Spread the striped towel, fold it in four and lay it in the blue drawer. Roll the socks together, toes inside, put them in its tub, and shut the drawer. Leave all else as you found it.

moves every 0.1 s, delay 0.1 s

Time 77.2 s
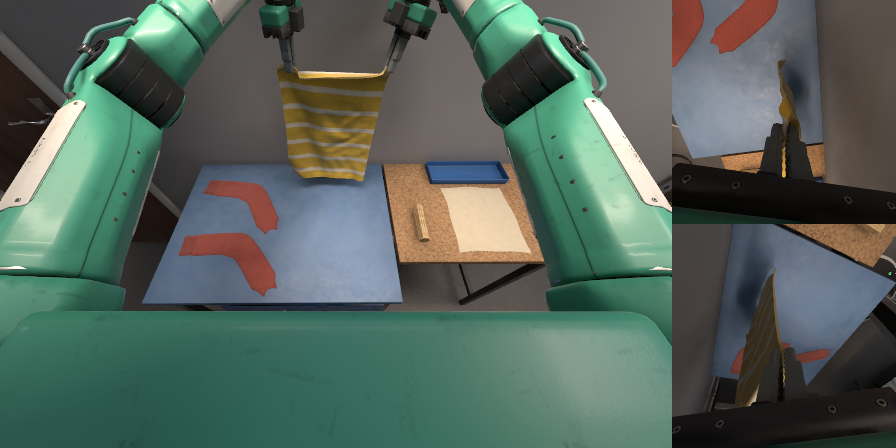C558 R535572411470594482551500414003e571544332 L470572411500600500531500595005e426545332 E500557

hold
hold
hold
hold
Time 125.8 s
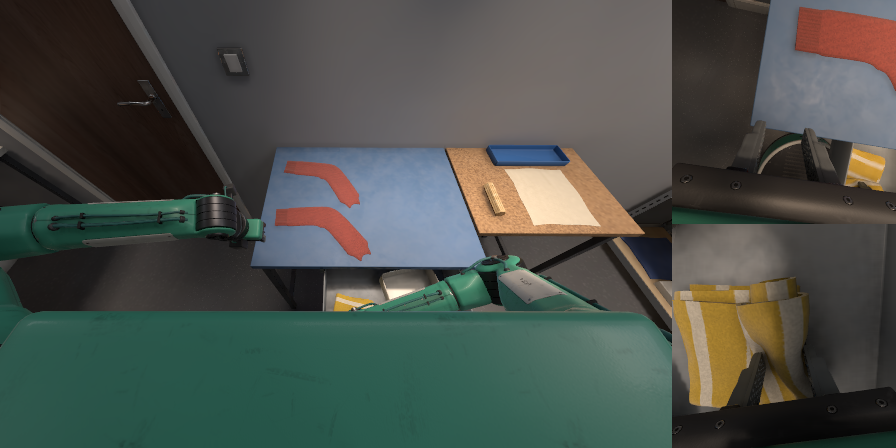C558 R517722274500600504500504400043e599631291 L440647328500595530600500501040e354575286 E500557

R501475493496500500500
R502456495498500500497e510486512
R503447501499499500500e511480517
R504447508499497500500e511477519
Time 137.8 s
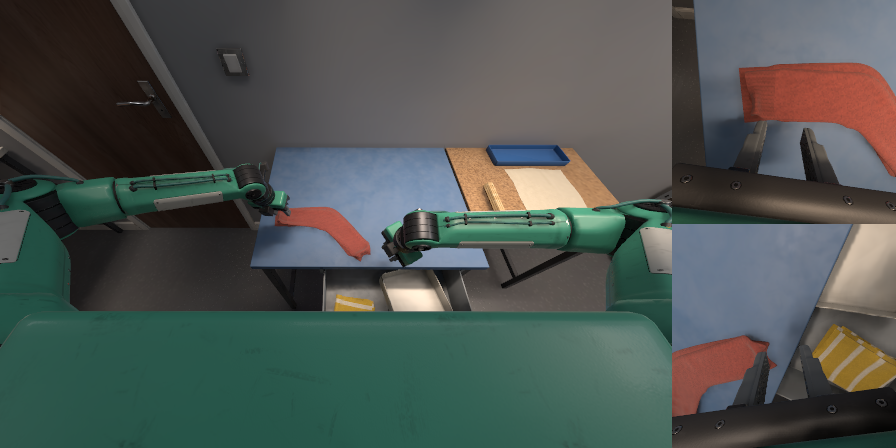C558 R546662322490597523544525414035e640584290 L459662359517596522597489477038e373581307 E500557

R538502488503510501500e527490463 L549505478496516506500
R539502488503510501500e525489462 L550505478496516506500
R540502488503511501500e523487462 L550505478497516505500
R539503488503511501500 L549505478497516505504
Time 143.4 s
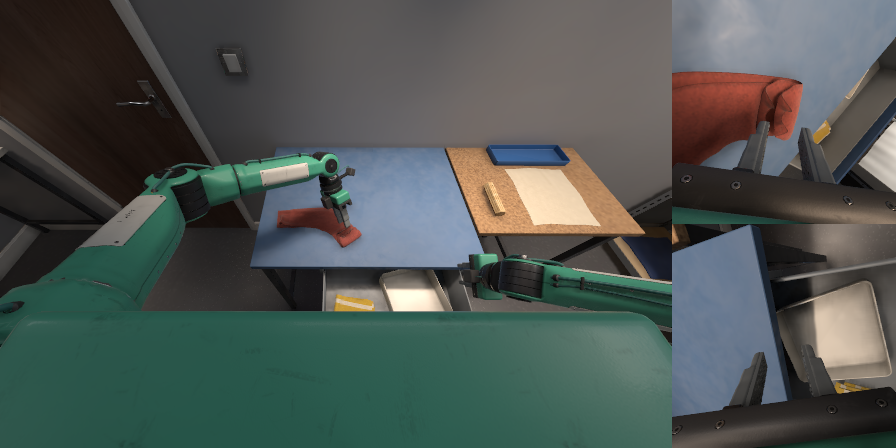C558 R596666308499592539500539408038e661565244 L508664351523592468554461426033e416589327 E500557

L512499481525500519514
L513504480525500519500
L513505481524500517500
L508503488515500510500
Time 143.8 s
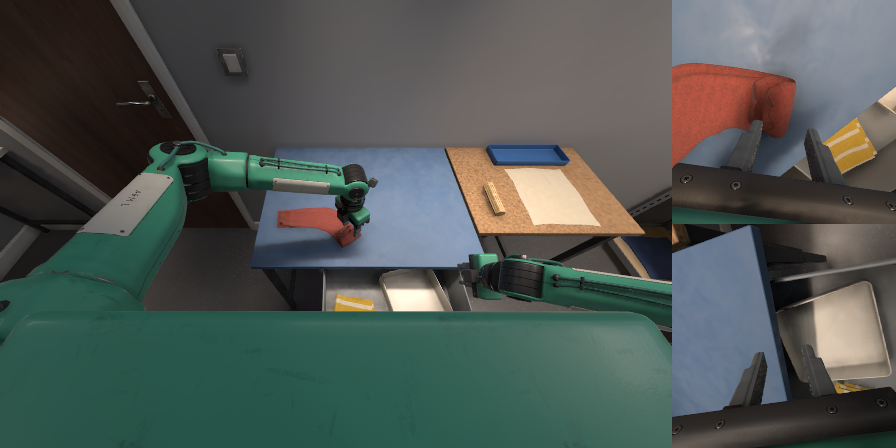C558 R596666308500592539500539408038e661565244 L513664344499600500559501419047e425582331 E500557

L502500495506500504500
hold
hold
hold
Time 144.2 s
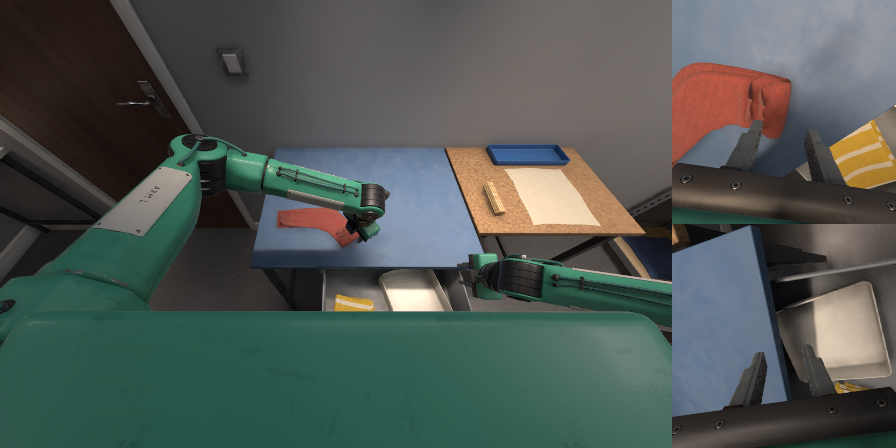C558 R596666308500592539500539408038e661565244 L515665342490598514558518421047e432580332 E500557

hold
L499500498
hold
L498500499
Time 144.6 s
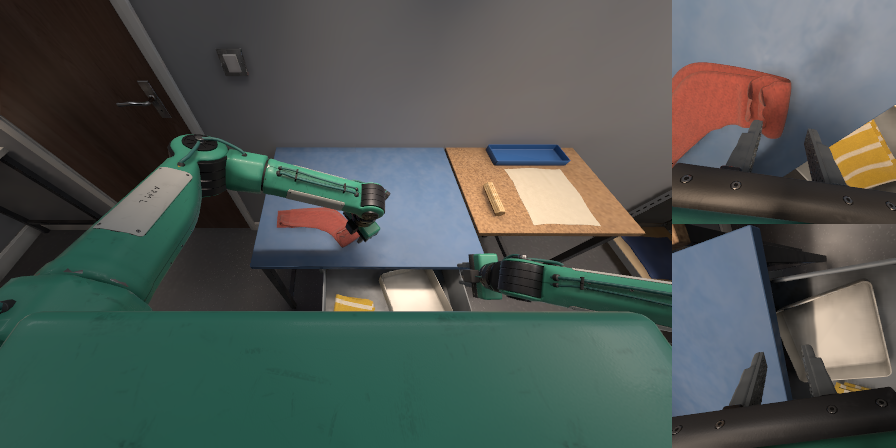C558 R596666308499592539500539408038e661565244 L515665341490598514558517420047e432580332 E500557

hold
hold
hold
L495516508499500499500e501505499
L492531516498500499500
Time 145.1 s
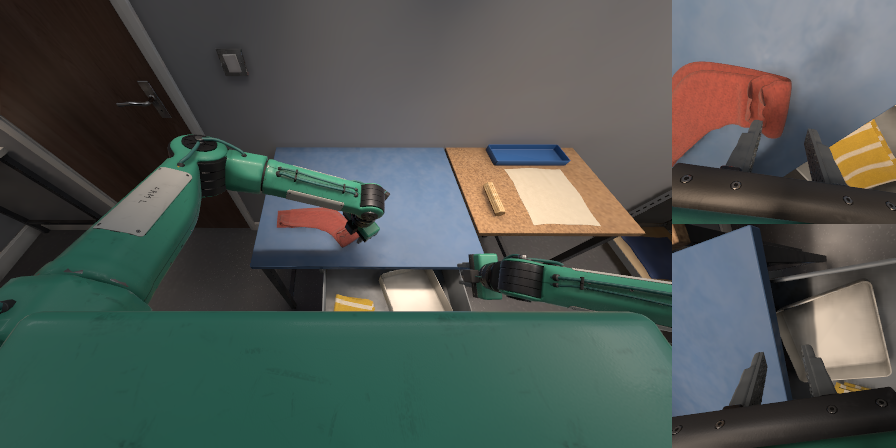C558 R596666308499592539500539408038e661565244 L515665342490599514558517420047e432581331 E500557

L494531513
L498523504500500499500
L499519499
L499517498500500500489
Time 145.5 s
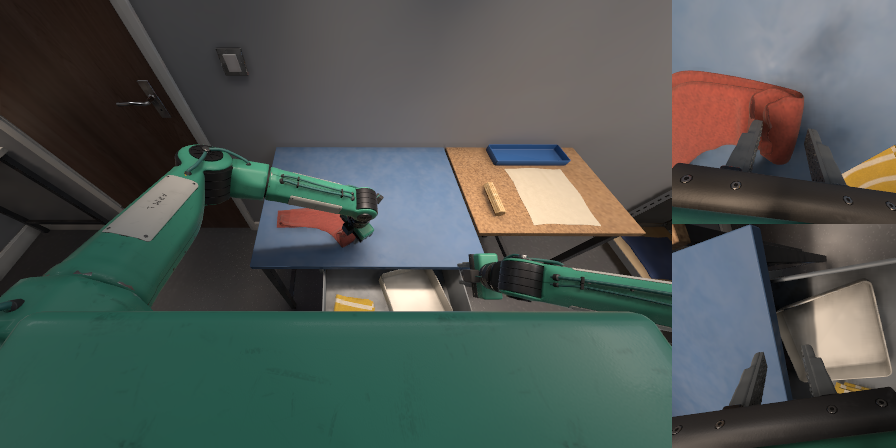C558 R596665308500592539500539408038e661565244 L513678346491599512558515420047e433587329 E500557

L498510501
L498504502500500499488
L497501503
L497502502500500500490
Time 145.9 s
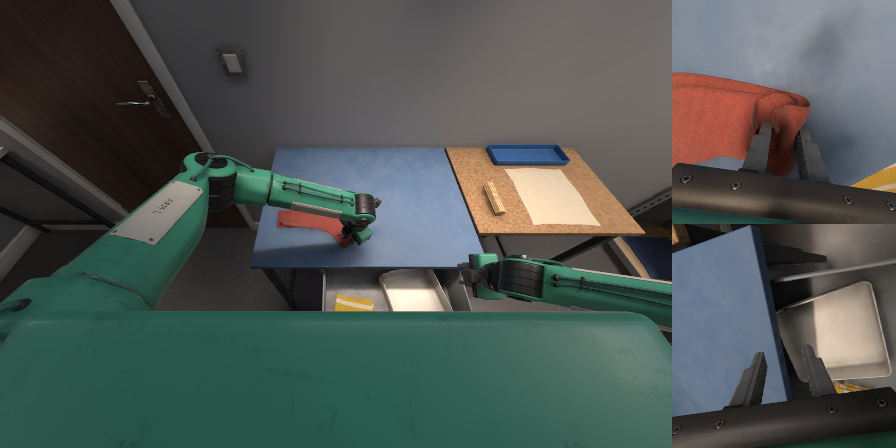C558 R596666308500592539500539408038e661565244 L512682347491599512558515420025e433589329 E500557

L496502502500500500490
L497502501500500500492
L496502502500500500492
L496500502499500499500
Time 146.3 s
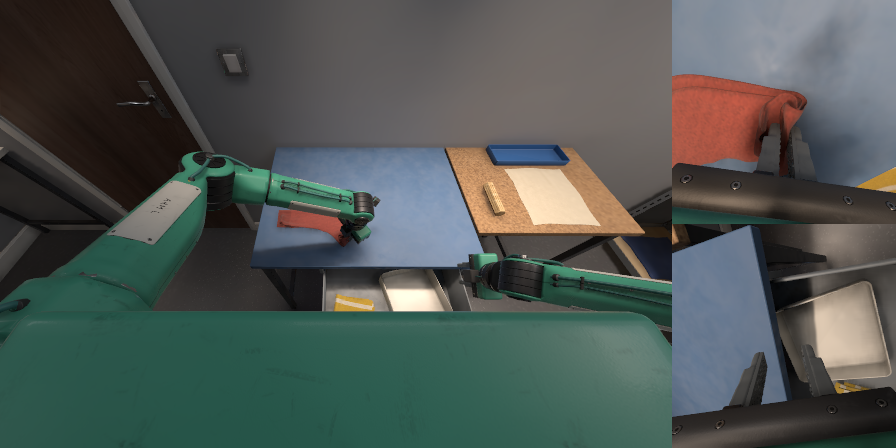C558 R596666308499592539500539408038e661565244 L512681348491599513558515420009e433589329 E500557

L496489503493500495500
L496477503486500490500
L494474506480500485500
L492479508476500482500
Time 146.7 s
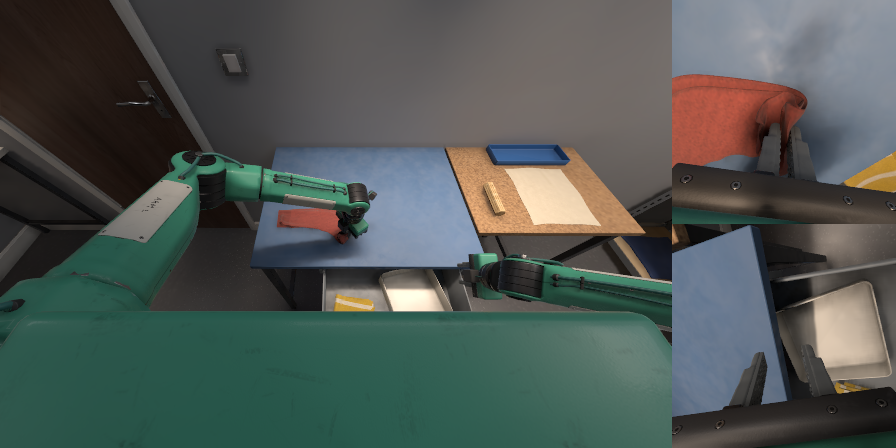C558 R595666308499592539500539408038e661565244 L510677349498600502559503419009e427588329 E500557

L490487511474500481500
L490494512473500481500
L491503513473500480500
L491509513474500481500
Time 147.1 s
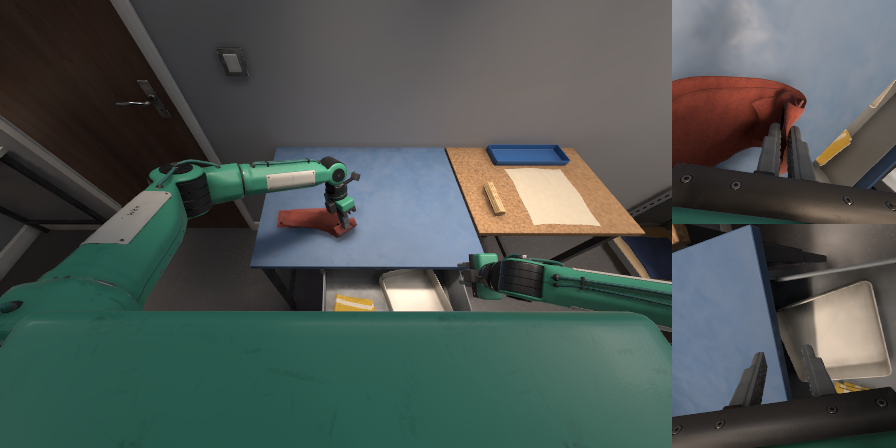C558 R596665308500592539500539408038e661565244 L507671355527588462552453429008e419597324 E500557

L491514511477500483500
L492514509481500485508
L494507505489499491500
L496499503497500497523
